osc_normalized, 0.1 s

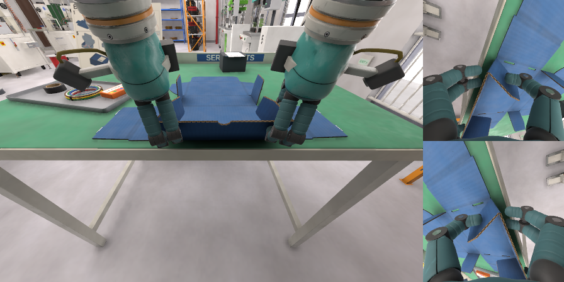R 416 -122 48, 29 0 -96, -91 31 -27, 35, tips 0 -26 129, 12 25 130, -12 25 130. L 411 82 49, 29 -1 -96, 90 33 27, 35, tips 0 26 129, 12 -26 131, -12 -26 131. Base. Head 0 40. Camera 192 0 196, 77 0 -64, 0 -100 0

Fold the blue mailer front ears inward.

[-0.003, 0.016, 0.001, -0.012, 0.000, 0.049, 0.54, 0.000, 0.000, 0.000, 0.000, 0.000, 0.000, 0.000, 0.000, 0.000, -0.001, -0.013, 0.000, 0.020, 0.000, -0.048, 0.62, 0.000, -0.015, -0.006, 0.000, 0.008, -0.007, 0.000, 0.013, -0.007, 0.000, 0.000, 0.000, 0.000, 0.000]
